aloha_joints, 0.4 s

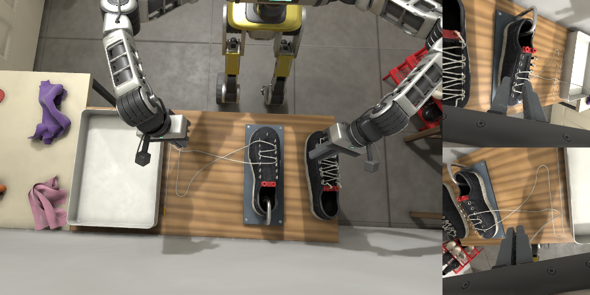R joints 118 40 -100 64 -62 93 26, 548 -247 1144, 13 28 -95, 2 -96 -28, 3. L joints 114 42 -104 85 -61 60 36, 554 125 1085, 29 -50 -82, -13 -87 48, 20. Torso joints 386. Base. Camera 687 -129 1866, -18 -2 -98, -5 100 -1
[1.989, 0.728, -1.811, 1.492, -1.070, 1.055, 0.633, 0.18, 2.068, 0.706, -1.742, 1.115, -1.091, 1.626, 0.458, 0.03, 0.386, 0.000, 0.000, 0.000]

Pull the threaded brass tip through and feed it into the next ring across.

[2.004, 0.494, -1.816, 1.505, -1.135, 0.954, 0.931, 0.18, 1.760, 0.780, -1.579, 1.278, -0.907, 1.217, 0.321, 0.00, 0.386, 0.000, 0.000, 0.000]
